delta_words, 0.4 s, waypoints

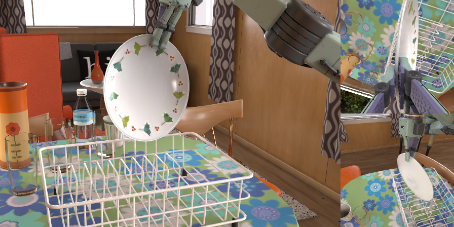R -30 67 954, -33 94 -4, 57 17 -80, 3. Camera 1200, 0 26 97, 100 -1 0

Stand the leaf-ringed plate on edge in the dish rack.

R left 12 up 7 near 63 tipaway 9 ccw 32 tipleft 3 close 2
